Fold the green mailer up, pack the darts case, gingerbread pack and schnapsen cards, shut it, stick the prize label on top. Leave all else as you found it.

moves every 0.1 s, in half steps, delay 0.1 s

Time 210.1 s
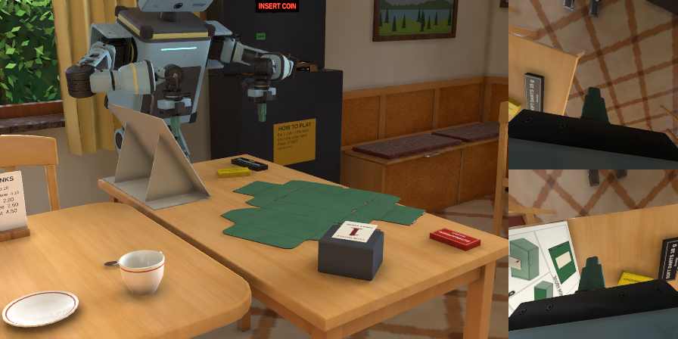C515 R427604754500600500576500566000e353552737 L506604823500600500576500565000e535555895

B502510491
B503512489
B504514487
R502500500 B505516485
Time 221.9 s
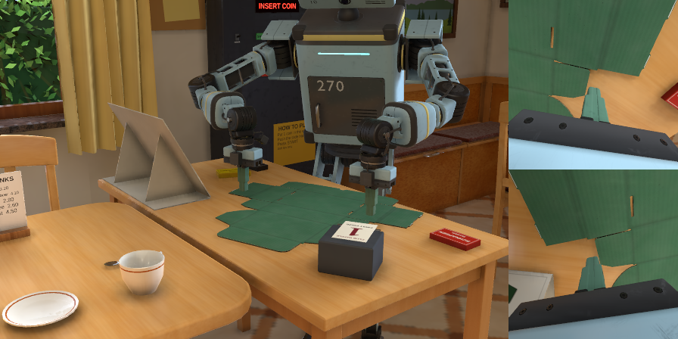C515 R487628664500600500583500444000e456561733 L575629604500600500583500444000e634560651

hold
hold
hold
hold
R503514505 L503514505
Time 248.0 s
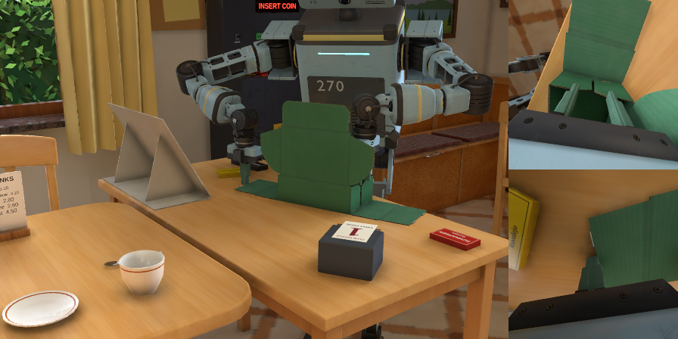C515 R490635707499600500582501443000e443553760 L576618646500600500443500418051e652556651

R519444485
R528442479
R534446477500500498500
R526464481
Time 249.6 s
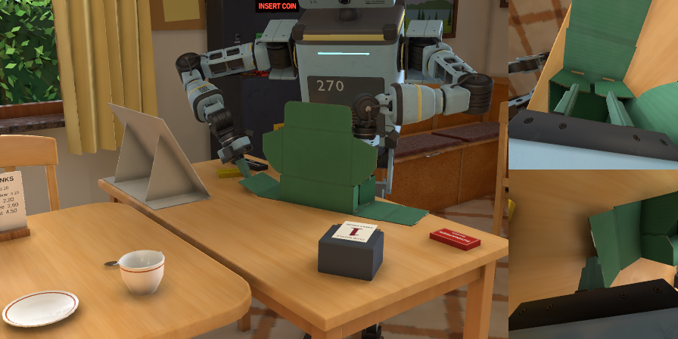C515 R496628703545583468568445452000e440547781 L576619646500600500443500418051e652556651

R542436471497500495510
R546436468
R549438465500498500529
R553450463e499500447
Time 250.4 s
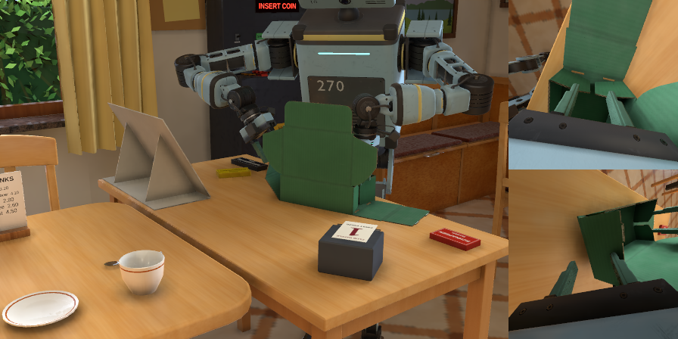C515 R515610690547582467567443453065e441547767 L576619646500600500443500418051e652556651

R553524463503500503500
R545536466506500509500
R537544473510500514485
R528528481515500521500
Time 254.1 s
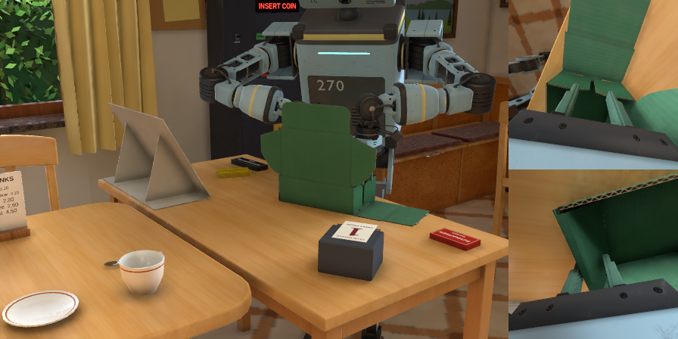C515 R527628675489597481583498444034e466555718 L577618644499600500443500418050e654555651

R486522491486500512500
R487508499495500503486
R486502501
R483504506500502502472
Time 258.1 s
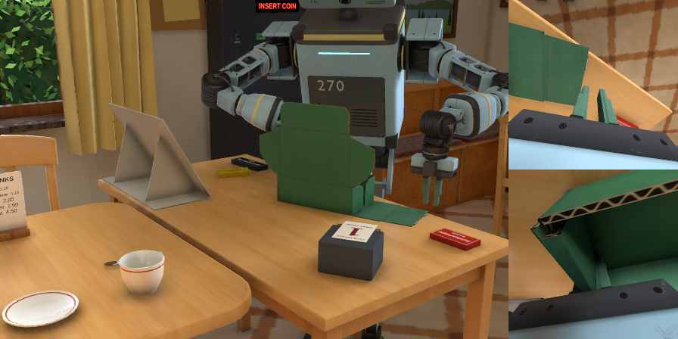C515 R523634674480594471583500444009e467559719 L617626617499600501583501444017e679556660

L498534499
L496550499500500500500
L495550497e487514499
L496542499
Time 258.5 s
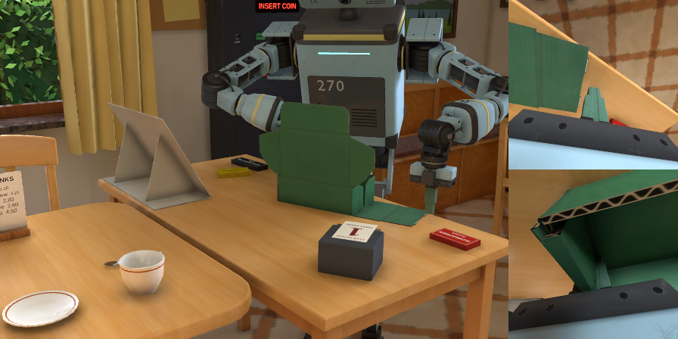C515 R523634674480594471583500444009e467559719 L617633617499600501582501443000e678559660

L496530501
L491520506
L482514512
L476514518
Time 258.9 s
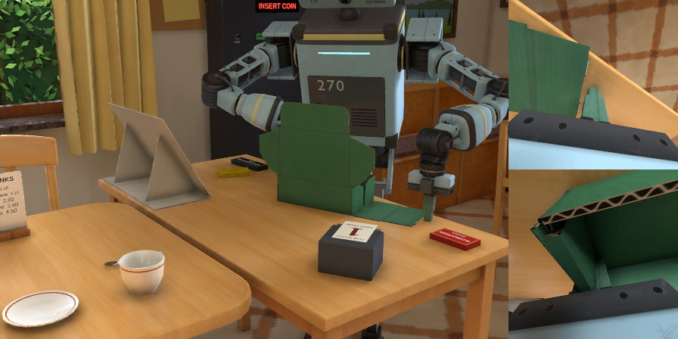C515 R523634674480594471583500444009e467558719 L616638617500600500583500444000e676561660

L476512518
L479504515
L484486510
L487466507
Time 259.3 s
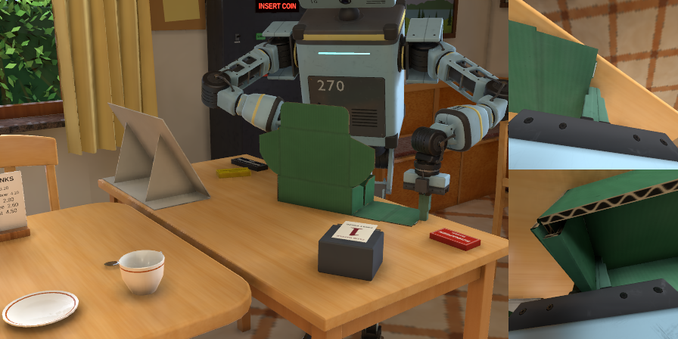C515 R522634674480594471583501444010e467559719 L613637619501600500583499444000e675561660

L482448511
L475442516
L466442523
L468454522
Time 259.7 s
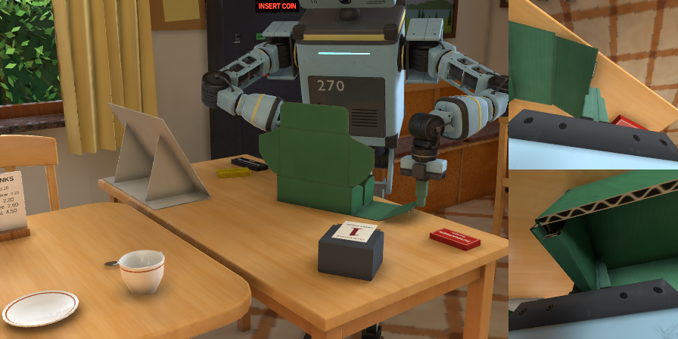C515 R522634674480594471583501444010e467558719 L610625621500600500583500444000e676557659

L477476516
L497502503506500507500
L523528484512500518500
L540550472519500526500
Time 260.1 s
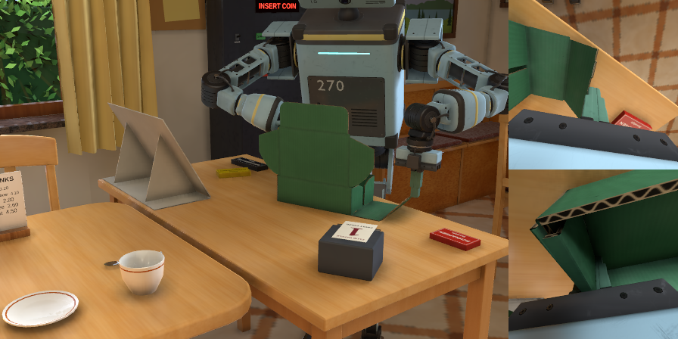C515 R522634674480594471583501444010e467558719 L608623622497600502583504444000e675557658

L539564472520500530500e519518518
L522560482520500530500
L500540498519500528500
L480518513519500526500
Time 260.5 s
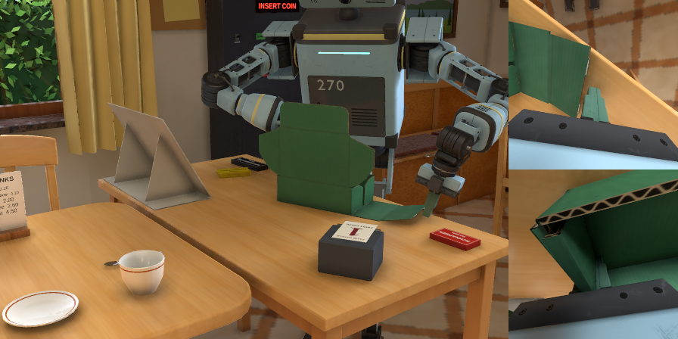C515 R522634674480594471583501444010e467558719 L615635618475595517579530446000e679561662

L470496520519500528500
L466476523519500528500
L466456523516500525500
L460444528512502518500
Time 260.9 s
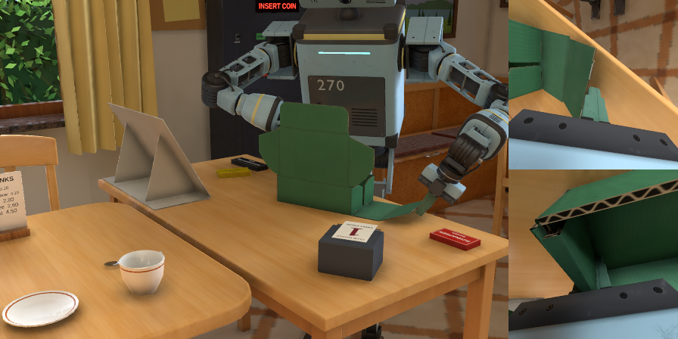C515 R522634674480594471583501444010e467558719 L609633622457585530570553452000e679564663

L461438526
L460436528502500501510
L456438531e506476492
L451444535500500500532
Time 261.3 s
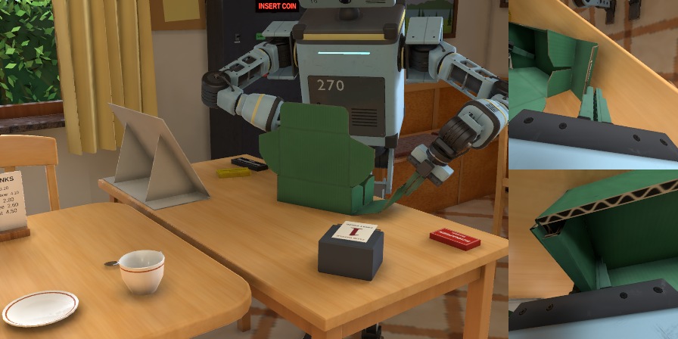C515 R522634674480594471583501444010e467558719 L601619627452582533567558454009e680562663

L447458537
L447476537500500502536
L447492537
L447506537501502498516
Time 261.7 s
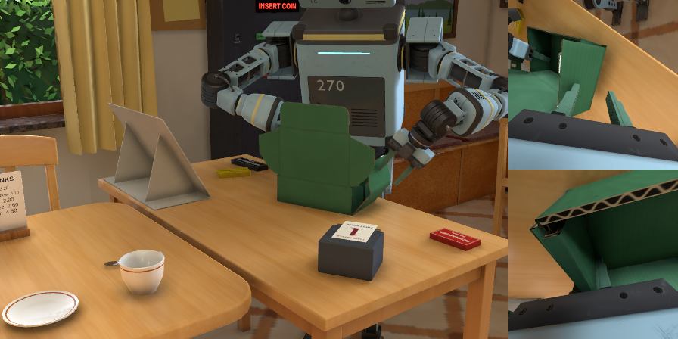C515 R522634674480594471583501444010e467558719 L588611636451581532567558454060e678560661

L445518538499502496500
L448532533497500495500
L459546526493500489500
L470542520488500482485
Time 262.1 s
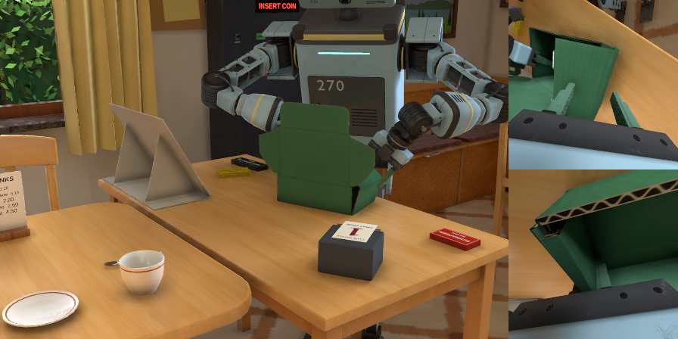C515 R522634674480594471583501444010e467558719 L577617644455584531569554453066e671564659

L477520516484500475500e462488480
L486506510478500468476
L498508500475500465500
L504520491470498468496
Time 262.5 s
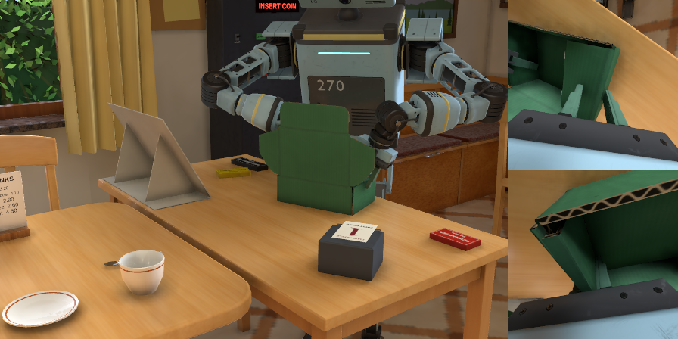C515 R522634674480594471583500444010e467558719 L574619646472594519578534447037e665562656

L500536484461496476500
L491546480458496488500
L487550479460498495500
L489548478462498505500
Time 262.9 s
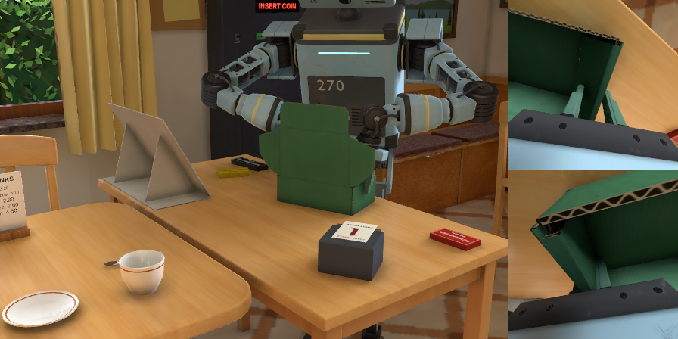C515 R522634674480594471583500444010e467558719 L573628642486598488582505443034e656563654

L489542478468498512500
L495532481476500512500
L503516485
L509506487497500503485
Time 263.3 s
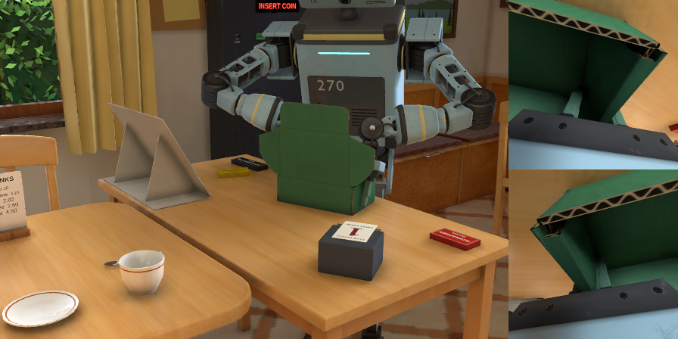C515 R523634674480594471583500444010e467558719 L571633639479594472582501443035e658567656

L513504487e510492498
L517504484500498498470
L514508488
hold
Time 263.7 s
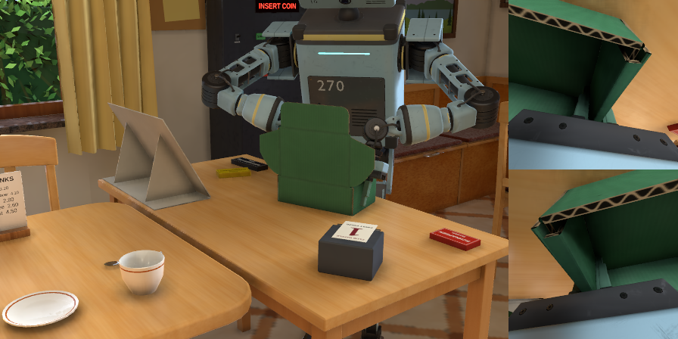C515 R523634673480594471582500443010e467559718 L573633638478593471582502443010e660566656

L503510497500500498500
hold
L503510497
hold
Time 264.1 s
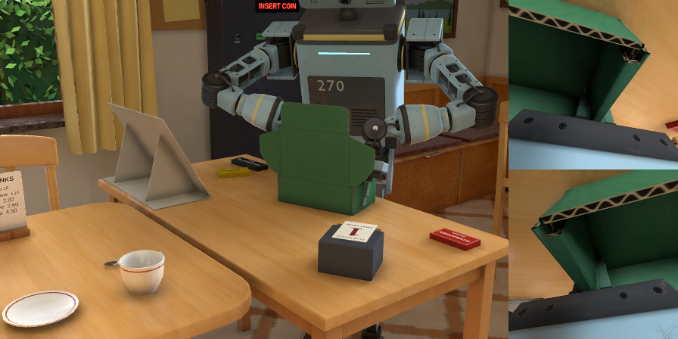C515 R523634673480594471582500443009e467559718 L573633638480593470582500443009e659566656

L501514498502500501509
R495504497 L500522498
R493506498 L500530500
R493510498 L500530500
R493514498 L500530500
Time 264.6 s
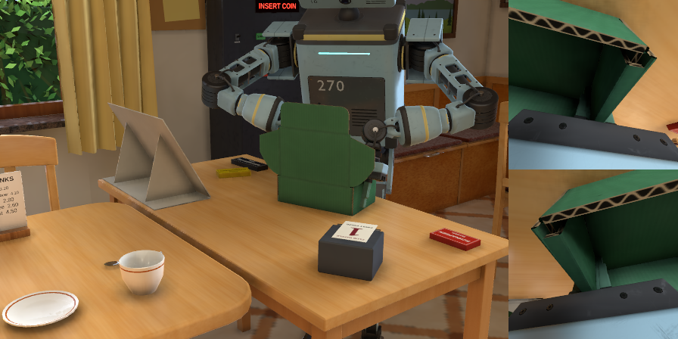C515 R523634673480594471583500444010e467559718 L572634637479593470582500443010e659567656

R493518498 L500532500
L500532500
L500532500
R493518498498500500520 L500532500500500502520
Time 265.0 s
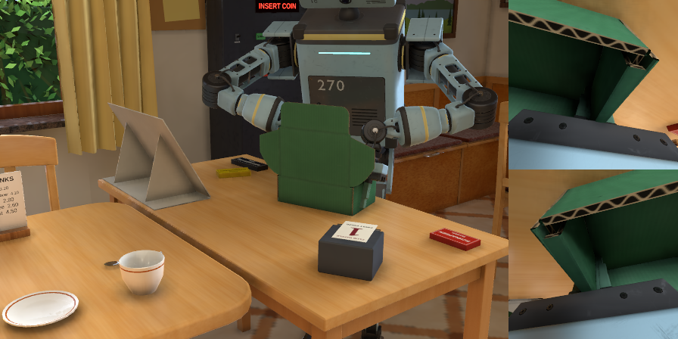C515 R523634673480594471583500444010e467559718 L573635638480594471582500443010e658567656

L500530500
R493516498500500502500
hold
hold
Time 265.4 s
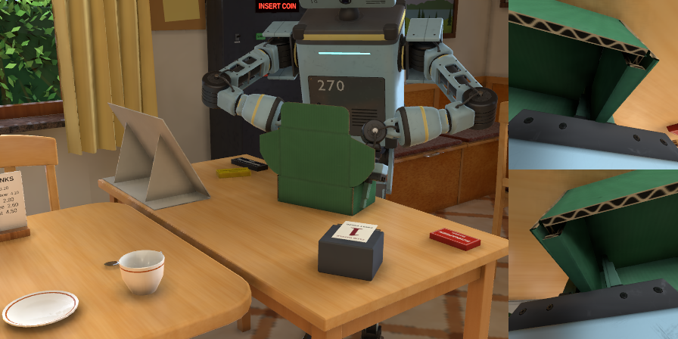C515 R523635673481594471583500443030e467559719 L573635638480594471582500443010e658567656

hold
hold
hold
R493512498 L501524496
R493506498 L501514496
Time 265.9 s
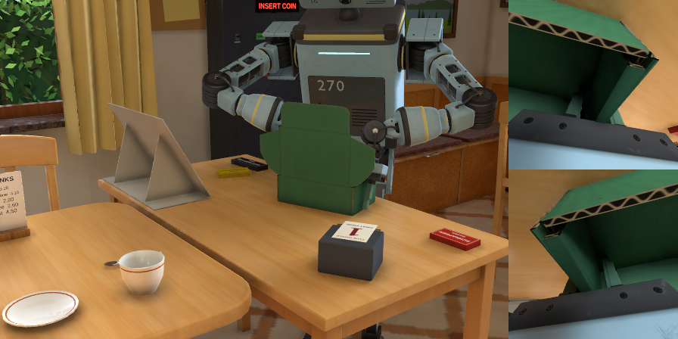C515 R523635673480594471583500443030e467559719 L572635638480594473582501443030e658567656

R493500498 L501506496
R493494498e498488499 L501498496
R495492497 L500496498
hold
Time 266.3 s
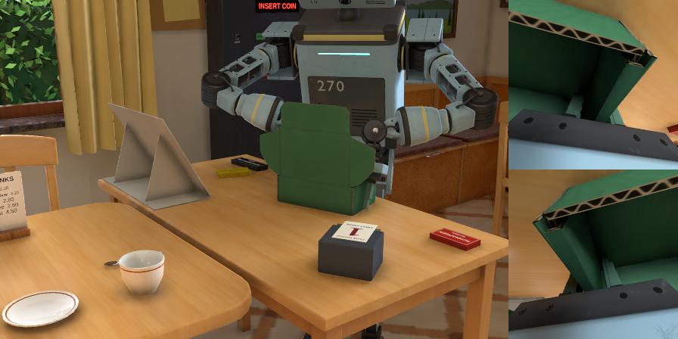C515 R522634673479594471582501443030e467558718 L573635638480594472582501443030e659567656

hold
L500500500
hold
hold
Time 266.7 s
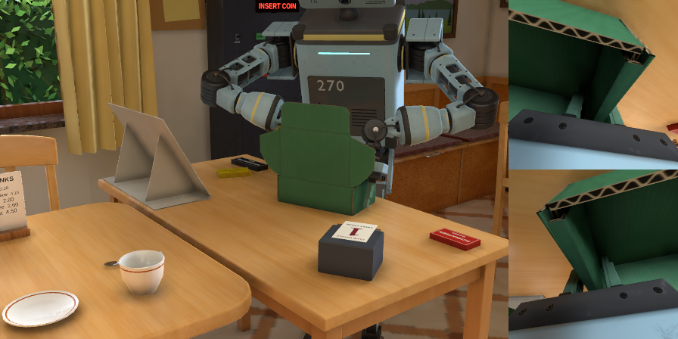C515 R522633673479593471582500443030e466557718 L572634637479593471582501443030e659567656

hold
R502502501
L500504502
hold
R500502500
hold
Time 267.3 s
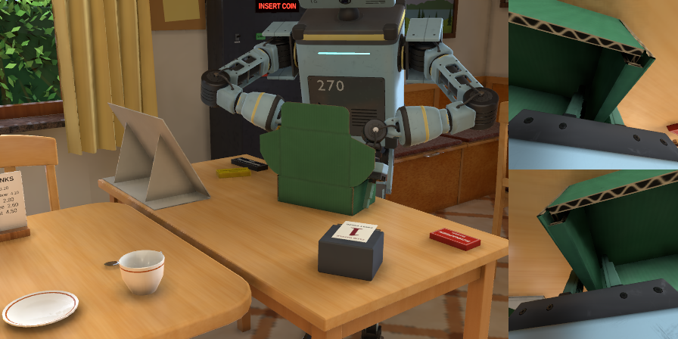C515 R522633673480593471583500444030e467557718 L572634638479593471582501443030e659567656

R500500500 L500498500
R500478500 L500478500
R500448500 L500450500
R500414502 L500418500e506460484
R500394508e481440498 L503398503e508448482
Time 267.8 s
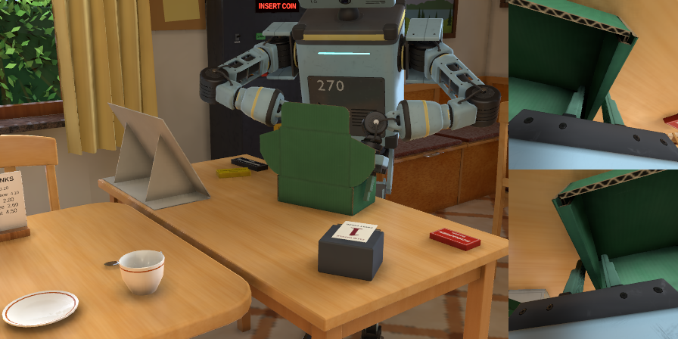C515 R522622673480593471582500443030e465552718 L572624638479593471582501443030e660562655

R498400542e476444510 L514398523
R492424578500500500500e467460526 L528412549
R462454588 L535442561
R426478576 L533470558
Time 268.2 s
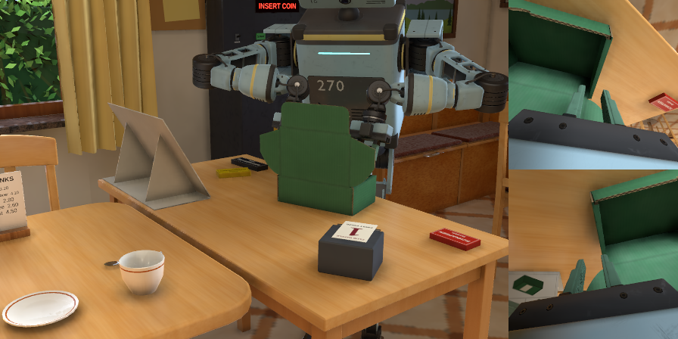C515 R519605686480593470583500444030e457543724 L578605646479593471582501443030e666554653

R393492544 L519490537
R376496514e434472627 L507498513
R370496499e450470623
R376494497e466478613
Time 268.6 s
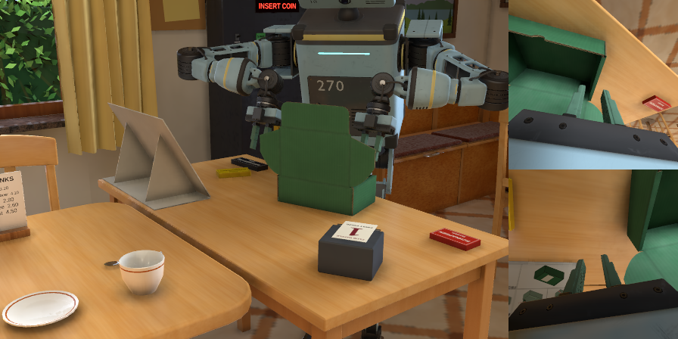C515 R497603692480593470583500444030e445539744 L580603651479593471582501443030e668554654

R395496499e480488589
R418496499e489490564
R452498499
R484498500
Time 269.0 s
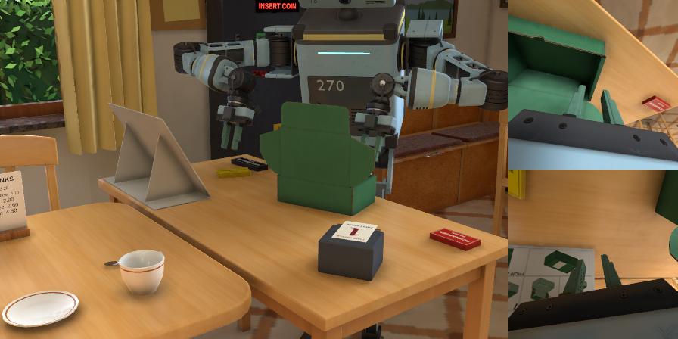C515 R477602691480593471582500443030e440535764 L580604651479593471582501443030e668553654

hold
hold
B500500499
B498503495
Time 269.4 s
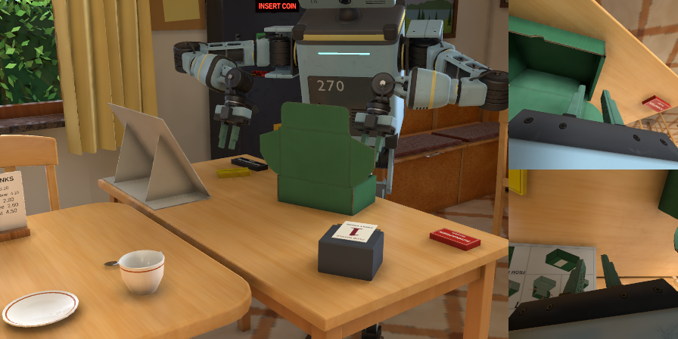C515 R476602691480593471582500443030e439535766 L580603651479593471582501443030e668554654

B494509486
B490516476
R504498501 B486522466
B482528458
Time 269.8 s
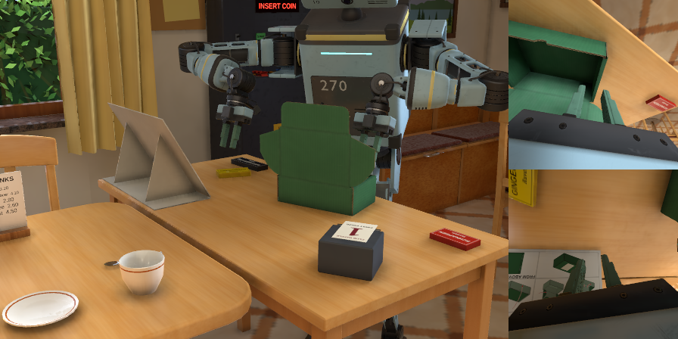C515 R477602698479593472579500439030e444535772 L579603652478593472579501439030e667554652

B480532452
B479534448
B479535446
B479535447
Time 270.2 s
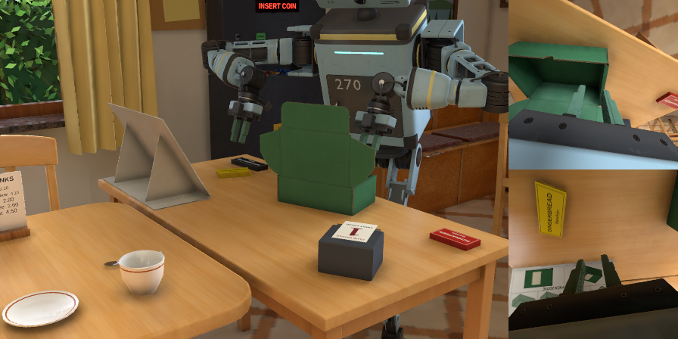C515 R487602720474593476568500427030e467535801 L579603658473593476568501427030e665554642

B480533450
B482529455
B484524462
B488519470
